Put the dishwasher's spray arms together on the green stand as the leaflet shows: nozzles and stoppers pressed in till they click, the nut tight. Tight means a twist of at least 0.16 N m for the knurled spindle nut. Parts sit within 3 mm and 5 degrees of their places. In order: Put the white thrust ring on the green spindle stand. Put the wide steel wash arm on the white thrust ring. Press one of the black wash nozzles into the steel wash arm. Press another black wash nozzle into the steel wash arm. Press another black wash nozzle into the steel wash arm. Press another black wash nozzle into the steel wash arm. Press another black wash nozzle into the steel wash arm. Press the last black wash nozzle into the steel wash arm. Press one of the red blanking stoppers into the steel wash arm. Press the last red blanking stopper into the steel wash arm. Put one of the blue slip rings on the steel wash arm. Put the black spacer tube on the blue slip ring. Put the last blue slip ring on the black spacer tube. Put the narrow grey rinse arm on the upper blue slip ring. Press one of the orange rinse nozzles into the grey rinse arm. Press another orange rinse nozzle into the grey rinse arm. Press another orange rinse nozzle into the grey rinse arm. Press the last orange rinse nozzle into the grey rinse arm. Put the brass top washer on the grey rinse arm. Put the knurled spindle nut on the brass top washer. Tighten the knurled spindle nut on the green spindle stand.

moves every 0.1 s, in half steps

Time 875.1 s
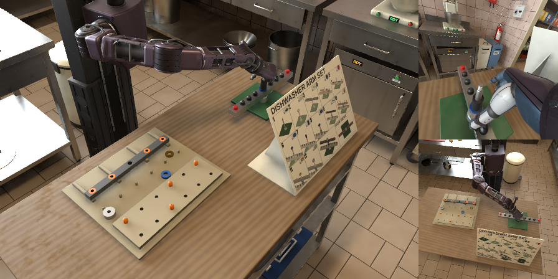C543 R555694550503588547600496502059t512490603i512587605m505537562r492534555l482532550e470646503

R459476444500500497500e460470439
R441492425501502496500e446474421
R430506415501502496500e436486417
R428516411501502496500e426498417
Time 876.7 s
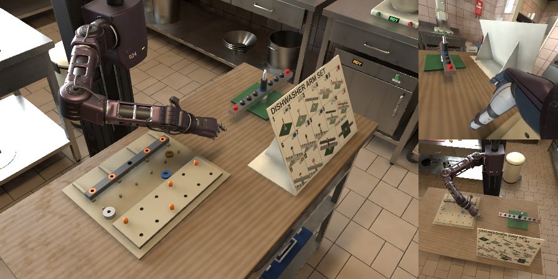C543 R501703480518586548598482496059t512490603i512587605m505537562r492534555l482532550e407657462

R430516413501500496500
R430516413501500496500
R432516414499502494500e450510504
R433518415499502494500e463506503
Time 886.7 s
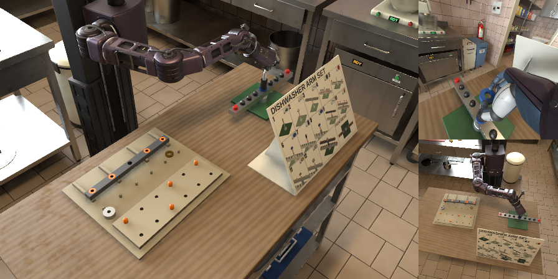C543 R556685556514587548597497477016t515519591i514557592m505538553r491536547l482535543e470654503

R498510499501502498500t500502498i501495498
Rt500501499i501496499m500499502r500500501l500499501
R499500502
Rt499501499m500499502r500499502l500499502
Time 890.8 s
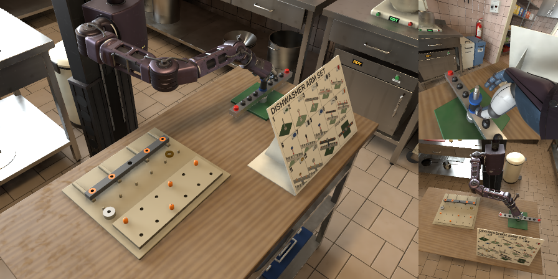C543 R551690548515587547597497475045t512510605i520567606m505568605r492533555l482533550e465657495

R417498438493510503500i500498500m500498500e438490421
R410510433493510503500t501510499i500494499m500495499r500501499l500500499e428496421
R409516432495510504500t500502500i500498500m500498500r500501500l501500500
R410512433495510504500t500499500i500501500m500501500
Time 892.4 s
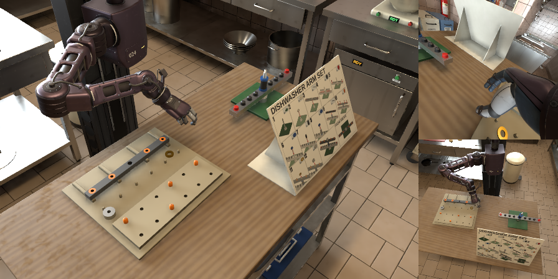C543 R480700492520594528586497449040t512513605i520565605m505566605r492534556l482533550e390655462

R413512432494510505500
R413514432494510505500
R413514432495510504500
R411514431495510504500
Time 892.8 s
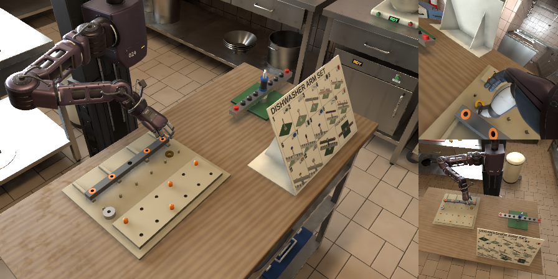C543 R462702478519596523582497443040t512513605i520565605m505566605r492534556l482533550e368653469

R410514430494512505500
R413514432494512505500
R416514435494510505500e433490548
R428520446495508504500
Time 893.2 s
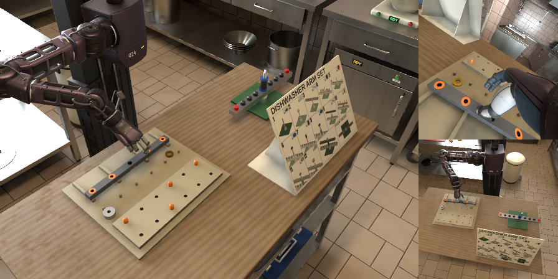C543 R444705464517597518578497437040t512513605i520565605m505566605r492534556l482533550e353650479

R449528461498506503500
R472528477
R490516490499502502500
hold
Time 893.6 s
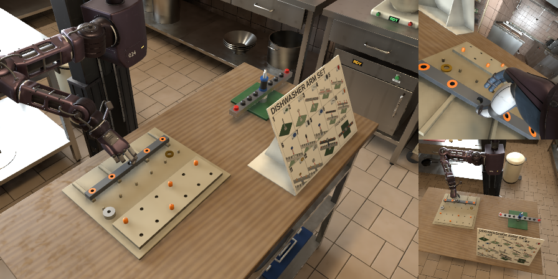C543 R436710458517597516576498435040t512513605i520565605m505566605r492534556l482533550e349649482

hold
hold
R503500502
R503504502
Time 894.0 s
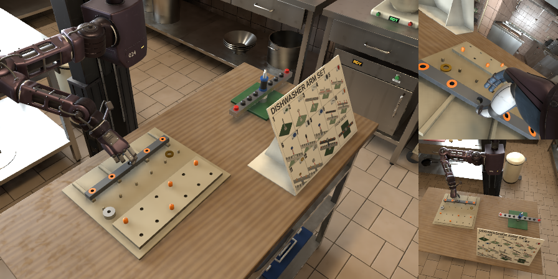C543 R436710458517597516576497435040t512513605i520565605m505566605r492534556l482533550e349649482

R506520502500498500500
R508536503500496500500
R508540503
R504532501
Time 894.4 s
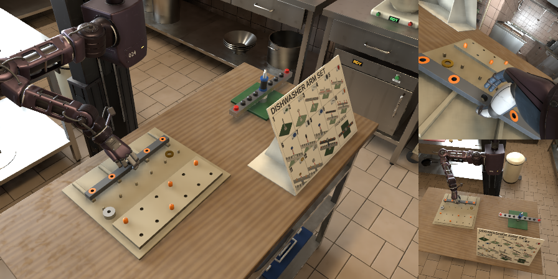C543 R437717458517597516577497436040t512513605i520565605m505566605r492534556l482533550e351650480

R502518501
hold
hold
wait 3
R503500502
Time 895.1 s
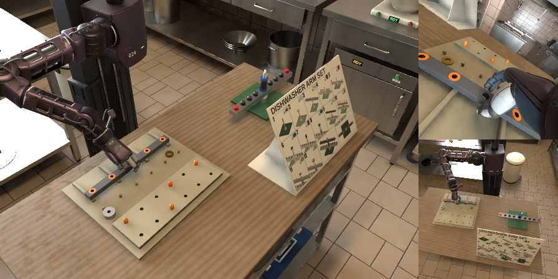C543 R437718458517597516577497436040t512513605i520565605m505566605r492534556l482533550e352650480

R505500504
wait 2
R502500501
hold
R500500500t500506500i500495500m500495500
R497498500
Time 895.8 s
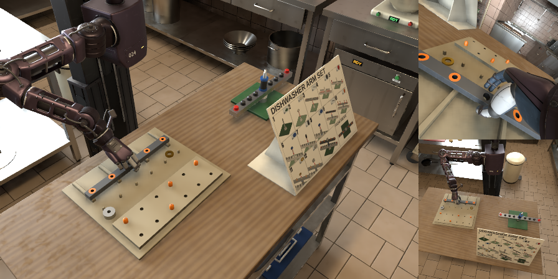C543 R438718459517597516577497436038t512514605i520564605m505565605r492534556l482533550e352650479

Ri500495500m500495500
Rt500505500i500495500m500495500
R502500501t500505500i500495500m500495500
Ri500495500m500495500
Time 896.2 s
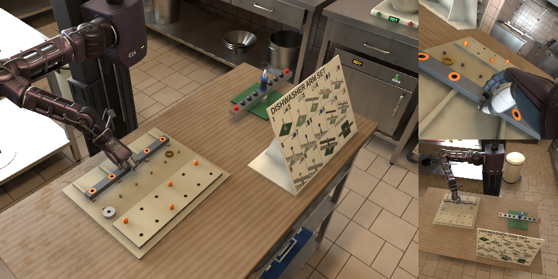C543 R437718458517597516577497436025t513520605i520558606m505558605r492534556l482533550e351650480

Rt500500499i500499500m500495500
Rt500506498i500497499m500498499
Rt501516496i499493498m500495498r500500498l500500498
Rt502524493i498489497m499492496l501500498
Rt503524492i498489497m499490496r500500497
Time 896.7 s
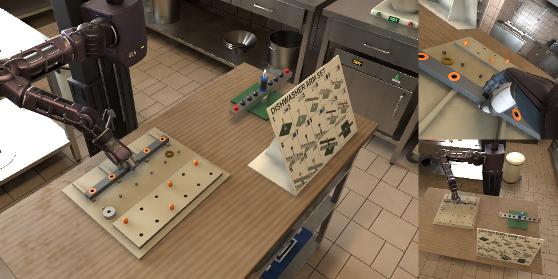C543 R437718458517597516577497436021t512523604i520556605m505556605r492534554l482533549e351650480

Rt503524492i498487496m499489496l501500498
R502490501i499487496r500500498
R502470501r500500498l500500498
R517454514r500500498l500500498
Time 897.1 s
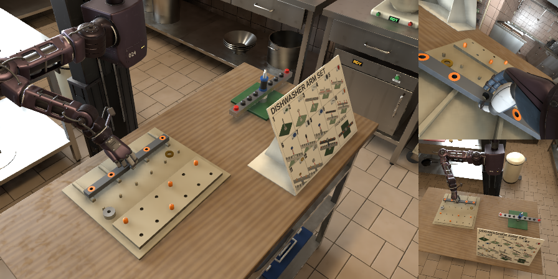C543 R437714458517597516577497436021t513523604i520556605m505556605r492534551l482533546e351649480

R544448539
R570450557r500500498l500501498
R582458567
R587462570500502500500
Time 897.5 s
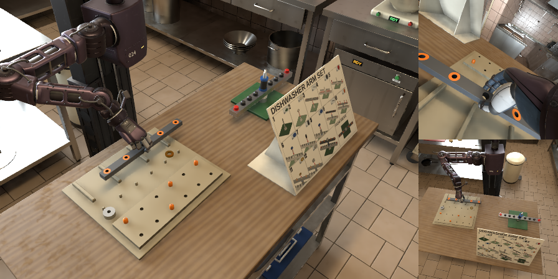C543 R451705469516597516577497436020t513523604i520556605m505556605r492534549l482534544e357651475

R587464570r500501498l500501499
R589464572
R588464573
R586464572e623500463
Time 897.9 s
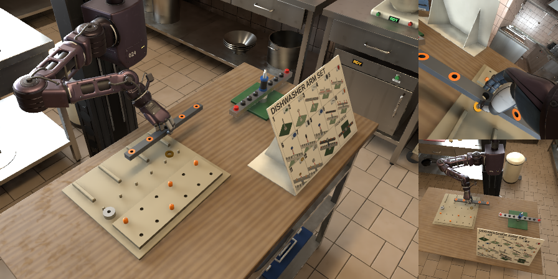C543 R468698483517597516576497435020t513523604i520556605m505556605r492535548l482535543e378653465

R586462572e630492473
R587462575r499501499l500500499e636480482
R587464575500502500500
R585464574e634436513
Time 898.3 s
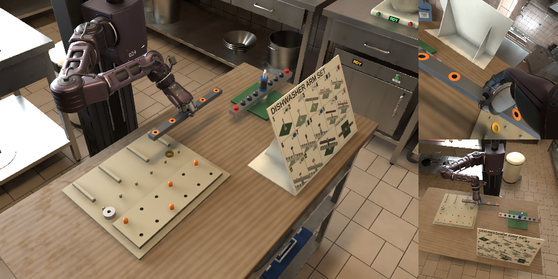C543 R486691497516597516576498435020t513523604i520556605m505556605r491535547l482535543e405650461

R583466572e623418524
R585464571e617406543
R585468574e611414555
R585470574e601412568
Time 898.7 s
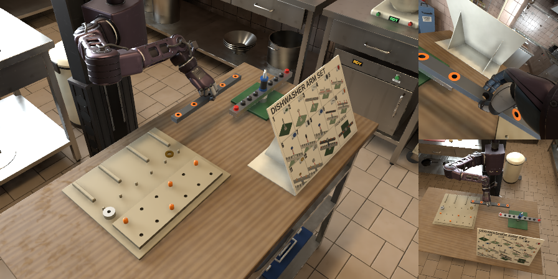C543 R503685511516597515576498435020t513523604i520556605m505556605r491535547l482535543e430633469

R585472574e594414582
R585474574501502498500e586432586
R585476574e579464582
R587476575e579488579
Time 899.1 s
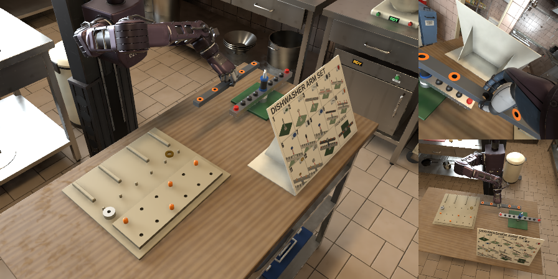C543 R521680526517597516575498434020t513523604i520556605m505556605r491535547l482535542e448620485

R588480576e576502579
R587484575498500499500
R585486576498502499500
R587486578
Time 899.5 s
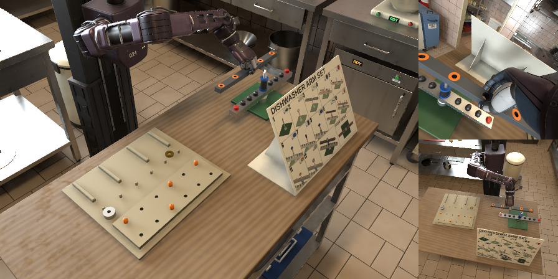C543 R539677540516598515574498433020t513523604i520556605m505556605r491535547l482535542e463621502

R587490578e564550588
R581496568e556564580
R569506557501500498500e545564574
R546518538e529548555
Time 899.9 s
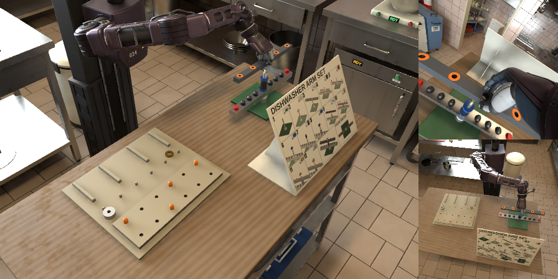C543 R554677553516597515574498433020t513523604i520556605m505556605r491535547l482535542e474631519

R520530520
R505528504
hold
hold
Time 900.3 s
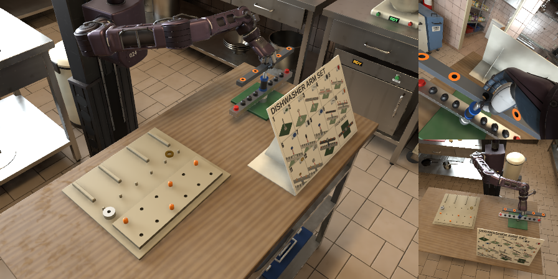C543 R556682554517597515574497433020t513523604i520556605m505556605r491535547l482535542e476636522

hold
hold
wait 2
R494498501
Rt502523492i498487496m500489495r500501500
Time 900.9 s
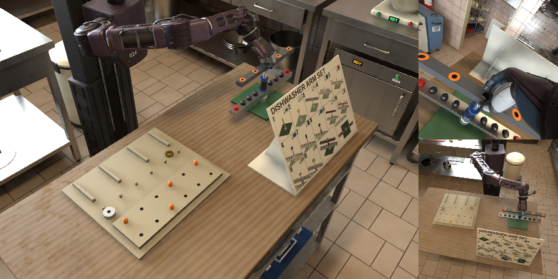C543 R556682554517597515574497433020t513523604i520556605m505556605r491536547l482535542e476636522

hold
hold
R496510502500502500500
R496522502
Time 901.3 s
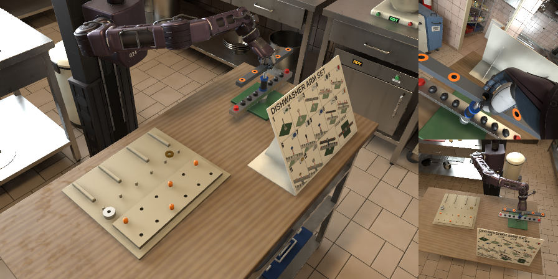C543 R555683554517597515574497433020t512522604i520555605m505556605r491536547l482535542e476636522

R498530503
R499530502e505532496
R499532502
R497532500
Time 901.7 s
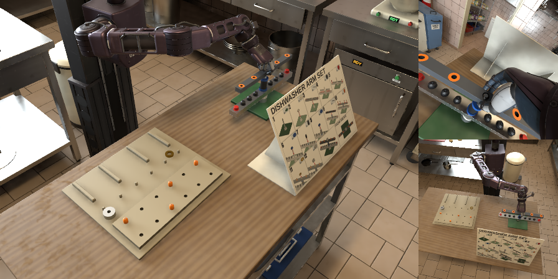C543 R555690554517597515574498432020t512522604i520555605m505556605r491536547l482535542e477642521

R497528500498502499500
R496524502
R498514503
R499504502
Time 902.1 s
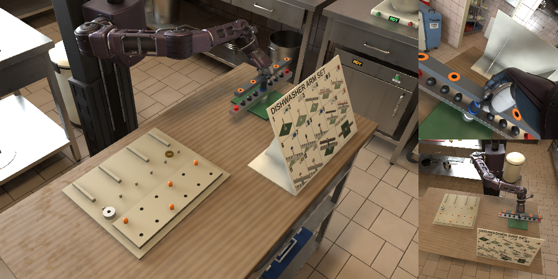C543 R555694554518597514573497432020t512522604i520555605m505556605r491536547l482535542e477645521

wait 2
Rt501512497i499494498m500495498
Rt501500500i500499500m500499500
Rt500498500i500502500m500502500
Rt500496500i500504500m500504500
Rt500493500i500508500m500508500r500500501l500500501
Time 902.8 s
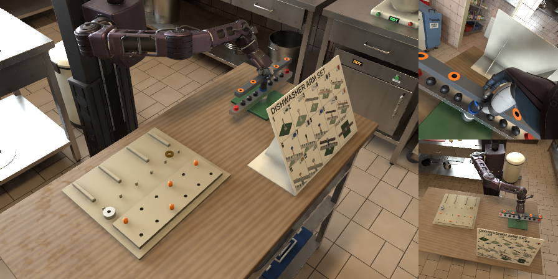C543 R555694554518597514573497432027t512519605i520559605m505559605r491536547l482535542e477645521

Ri500506500m500506500r500500503l500499502
Rt500497500m500503500r500499504l501498505
Rr500498506l501499503
hold
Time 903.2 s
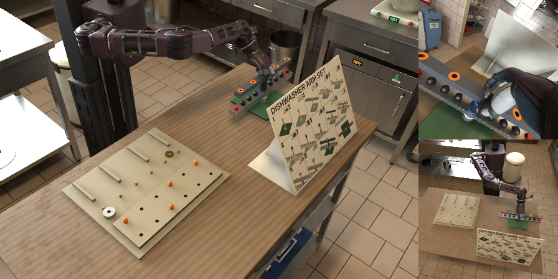C543 R555694554518597514573497432037t512514605i520564605m505564605r491534553l482533547e477645521

Rr500499503l500500501
R497488500
R492468497r500500501l500500501
R485446487r500500501l500500501
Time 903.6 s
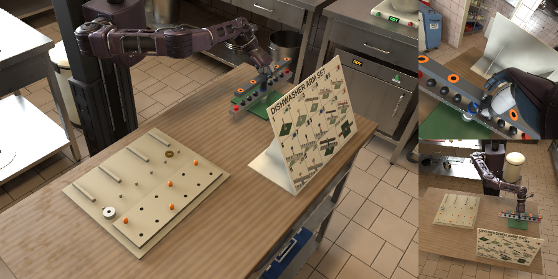C543 R555690554518597515573497432037t513515605i520564605m505564605r491534555l482533548e477643521

R477432474499500502500l500500501
R463440451498500503500l500500501e475456445
R448462425495500504500l501500501e462450423
R437488410495500504500l501500501e449440417
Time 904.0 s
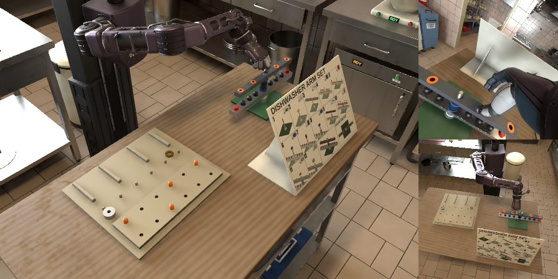C543 R547680542516598512573496432037t513515605i520564605m505564605r491534555l482533549e472635510

R431504404494500505500e440434422
R428514401495502506500l500500501e438446426
R430520403495502506500e438470426
R431524404495500506500e438492426
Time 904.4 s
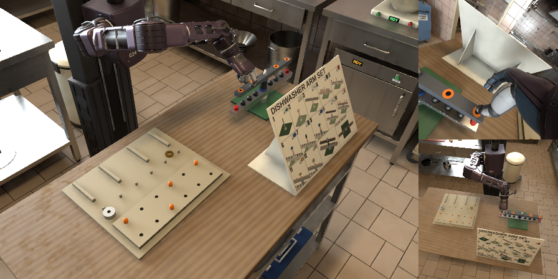C543 R533683523514599509573496432037t513515605i520564605m505564605r491534555l482533550e460625495

R433528405494500505500e437504427
R435532406494502505500e436510432
R435536409495502506500e435516436
R437540410495502506500e433518442
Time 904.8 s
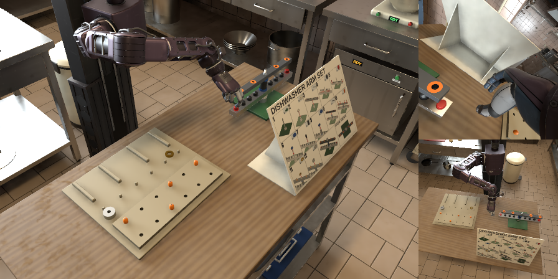C543 R519690503510599506573496431037t512515605i520564605m505564605r491534555l482533550e446626481

R437542410494500505500e429528441
R436542412494500505500
R436542412494500505500
R437544410494502505500
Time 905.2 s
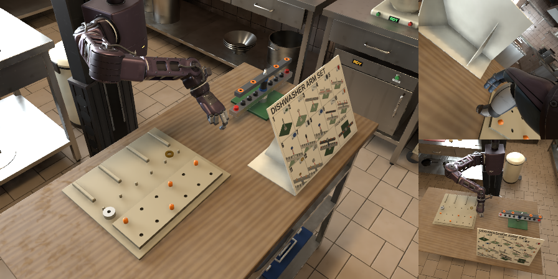C543 R506699485507600502573496432037t512515605i520564605m505564605r491534555l482533550e432632470

R438544411494502505500
R439544414
R439542417495500504500
R447544430495500504500
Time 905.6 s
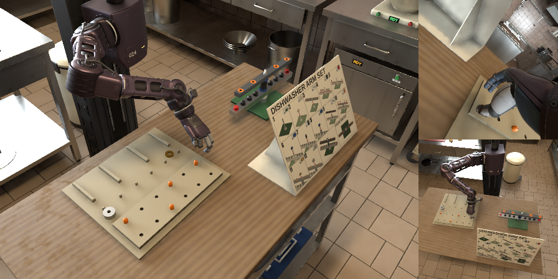C543 R494708467504600499572496431037t512515605i520564605m505564605r491534555l482533550e417639464

R465544453
R483546476
R494546491499502502500
R498534499
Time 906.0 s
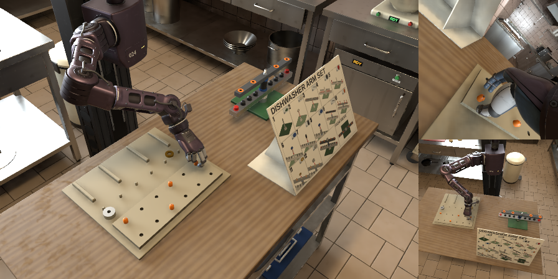C543 R490717462503600498572496431037t512515605i520564605m505564605r491534555l482533550e412645462

R500516503
hold
hold
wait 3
R502498504
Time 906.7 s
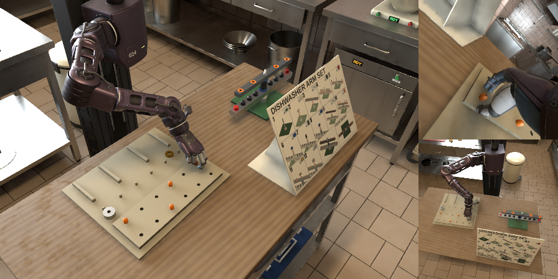C543 R491718462503600498572496431037t512515605i520564605m505564605r491534555l482533550e413646462

hold
hold
hold
R498500503t500506500i500495500m500495500
hold
